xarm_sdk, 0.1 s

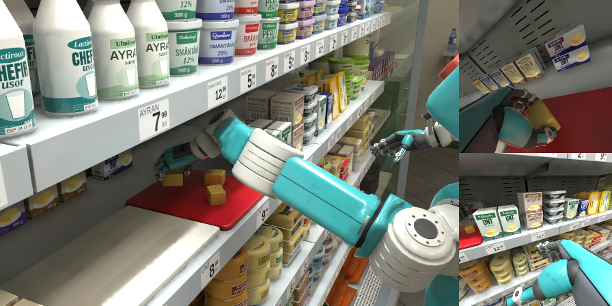R 407 -79 70, 0 82 -57, 100 0 -1, 63, tips 10 -8 81, 14 69 82, 3 70 83, -8 70 80, -19 69 68. L 489 358 53, 45 9 -89, -18 -97 -19, 35, tips 10 -8 82, 14 -53 83, 3 -53 83, -8 -52 80, -18 -52 72. Camera -401 533 421, 89 -30 -34, -32 -95 0
right.set_servo_cartesian([406.7, -79.1, 70.2, -178.8, -55.2, 88.8])
right.set_gripper_position(850)
right.move_thumb(9.8, -7.6, 81.3)
right.move_index(13.9, 69.4, 82.1)
right.move_middle(2.6, 69.8, 82.7)
right.move_ring(-8.3, 70.1, 80.3)
right.move_little(-18.6, 68.6, 67.6)
left.set_servo_cartesian([489.3, 357.8, 53.2, -168.1, -24.8, -15.6])
left.set_gripper_position(474)
left.move_thumb(10.0, -7.8, 82.1)
left.move_index(14.4, -53.3, 82.6)
left.move_middle(2.9, -52.7, 82.9)
left.move_ring(-8.0, -52.3, 80.1)
left.move_little(-18.4, -52.5, 72.1)

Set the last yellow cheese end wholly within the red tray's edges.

right.set_servo_cartesian([406.9, -78.8, 70.1, -178.9, -55.3, 88.9])
left.set_servo_cartesian([491.6, 355.8, 37.4, -168.2, -24.6, -16.4])
left.set_gripper_position(274)
left.move_thumb(10.1, -27.1, 78.2)
left.move_index(14.2, -43.7, 81.1)
left.move_middle(3.0, -46.2, 81.7)
left.move_ring(-7.7, -49.2, 79.6)
left.move_little(-18.3, -52.4, 72.1)
